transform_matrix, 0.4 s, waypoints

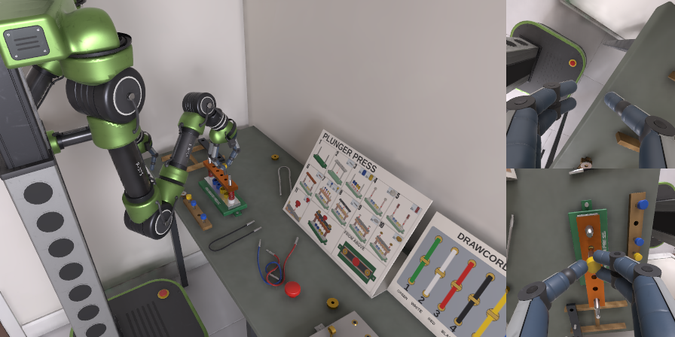R 407 -56 943, -3 0 -100, -100 1 3, 7, tips 0 -12 144, 12 12 146, -12 13 146. L 218 249 810, 0 0 -100, 91 41 0, 33, tips 0 26 146, 12 -25 146, -12 -25 146. Base. Camera -43 -1072 1679, 39 72 -57, 87 -50 -4
right matrix: -0.005 -1.000 -0.030 0.407 -1.000 0.005 0.003 -0.056 -0.002 0.030 -1.000 0.943; gripper: 0.007; thumb: 0.000 -0.012 0.144; index: 0.012 0.012 0.146; middle: -0.012 0.013 0.146
left matrix: -0.406 0.914 0.000 0.218 0.914 0.406 0.002 0.249 0.002 0.001 -1.000 0.810; gripper: 0.033; thumb: 0.000 0.026 0.146; index: 0.012 -0.025 0.146; middle: -0.012 -0.025 0.146
base: 0.000 0.000 0.000

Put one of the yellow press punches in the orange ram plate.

right matrix: -0.004 -0.999 -0.045 0.407 -1.000 0.004 0.009 -0.056 -0.008 0.045 -0.999 0.915; gripper: 0.000; thumb: 0.000 0.001 0.138; index: 0.012 0.002 0.142; middle: -0.012 0.002 0.142
